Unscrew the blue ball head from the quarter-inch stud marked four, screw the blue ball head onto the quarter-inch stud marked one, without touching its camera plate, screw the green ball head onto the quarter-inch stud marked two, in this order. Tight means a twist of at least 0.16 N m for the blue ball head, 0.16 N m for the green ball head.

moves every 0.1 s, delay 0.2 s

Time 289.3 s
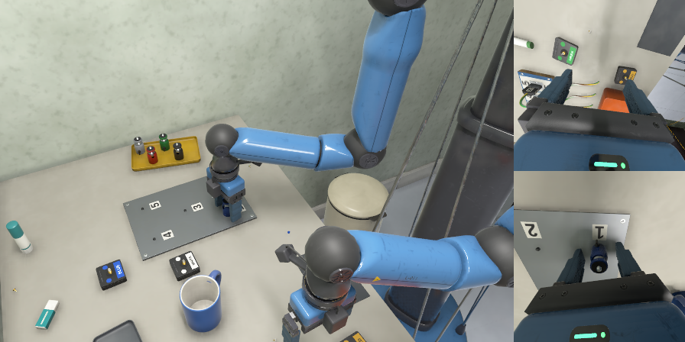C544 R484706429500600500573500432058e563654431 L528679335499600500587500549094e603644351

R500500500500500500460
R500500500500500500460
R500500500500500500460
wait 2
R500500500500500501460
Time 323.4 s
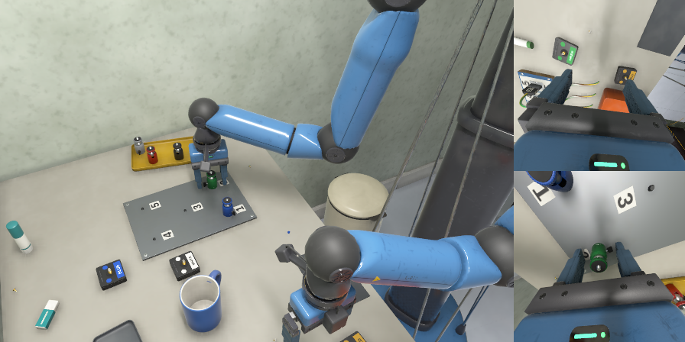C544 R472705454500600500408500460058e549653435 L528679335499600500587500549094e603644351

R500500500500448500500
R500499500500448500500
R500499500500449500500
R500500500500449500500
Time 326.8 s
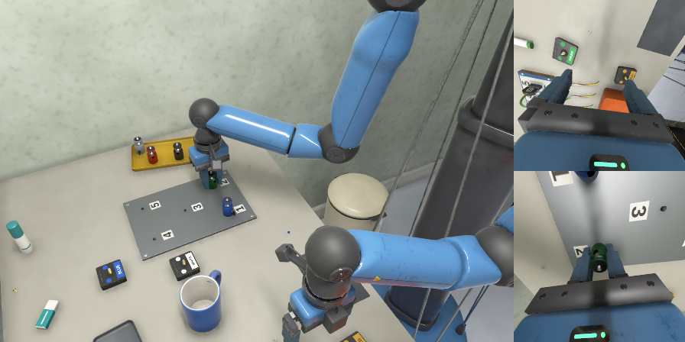C544 R472706455500600500411500454027e549653435 L528679335499600500587500549094e603644351

hold
hold
R500499500500501500531
hold
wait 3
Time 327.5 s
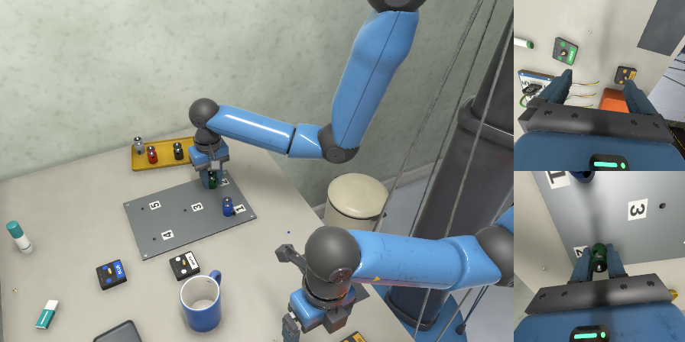C544 R472705454500600500411500455042e549653435 L528679335500600500587500549094e603644351

hold
R500495500500500500536
R500486500
R500475500
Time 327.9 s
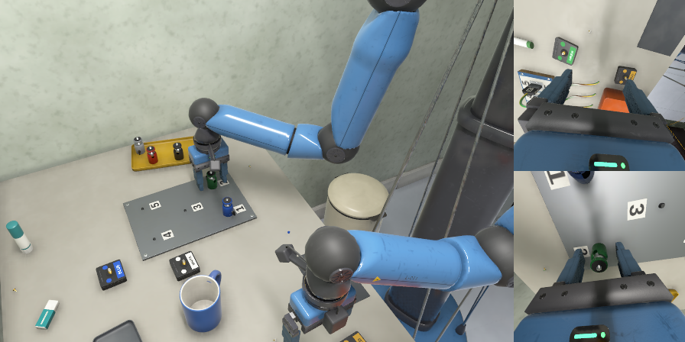C544 R472705454500600500411500455072e549653435 L528679335499600500587500549094e603644351

R500464500500500502500
R500459500502500509500
R499459500505500520500
R500464500506500524500
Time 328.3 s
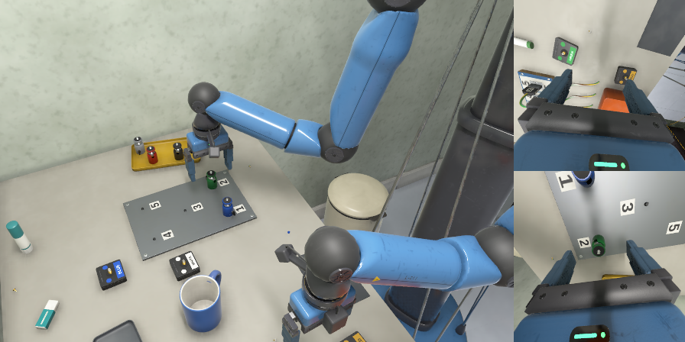C544 R471690454493600501411495455094e550653434 L528679335500600500587500549094e603644351

R503472500505500521500
R504481500504500515500
R502490499503500509500
R500496499
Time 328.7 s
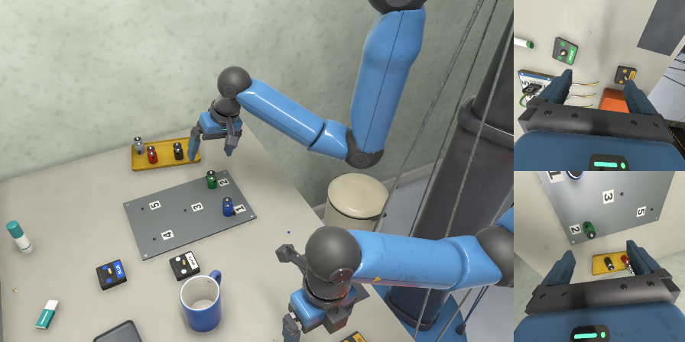C544 R472677454464593509416472454094e565654430 L528679335499600500587500549094e603644351

R500499500
hold
hold
hold
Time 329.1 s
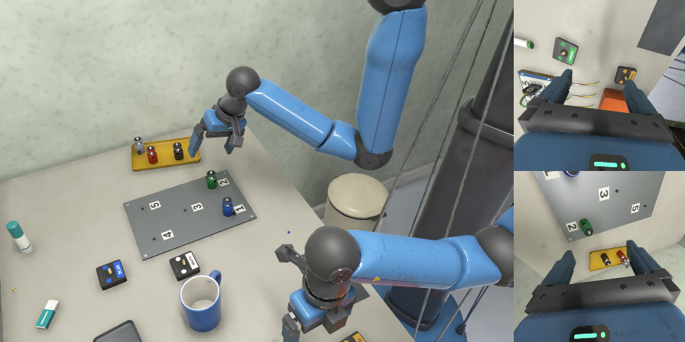C544 R472676454461591510417470453094e567654430 L528679335500600500587500549094e602644351

hold
hold
R500501500
hold
hold
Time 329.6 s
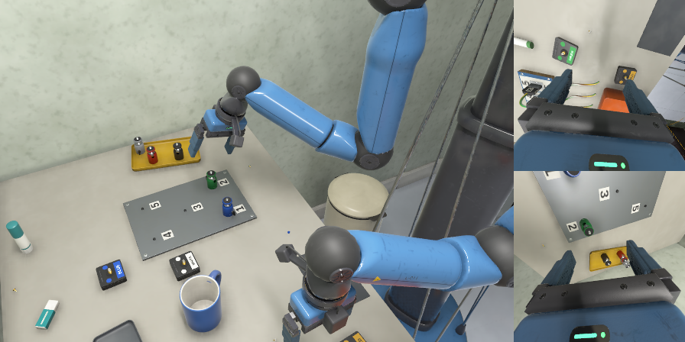C544 R472676454461591510417470453094e567654430 L528679335499600500587500549094e603644351

hold
hold
hold
hold
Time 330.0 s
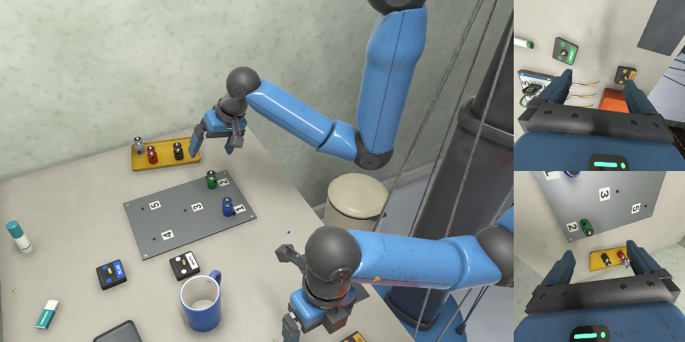C544 R472676454461591510417470453094e567654430 L528679335499600500587500549094e603644351

hold
hold
hold
hold
